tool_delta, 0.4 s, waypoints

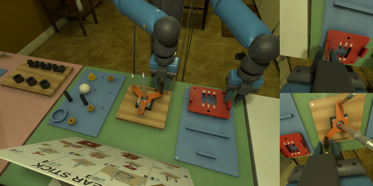R 62 456 411, 0 100 0, -96 0 28, 30. L 326 496 362, 0 100 0, -96 0 28, 26. Base. Camera 558, -4 77 63, 100 6 0

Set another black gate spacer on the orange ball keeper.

R499511440500500497500
